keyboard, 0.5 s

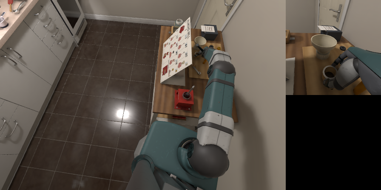R 460 804 737, -28 88 37, 80 0 60, 25, tips 15 19 124, 15 74 126, 6 44 70. Base. Head 24 66. Camera 1695, 0 91 41, 100 0 0

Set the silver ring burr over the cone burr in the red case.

> d4 r69 s39 e1 x15 thumb 1 1 1 index 0 -1 -1 middle 0 0 -2
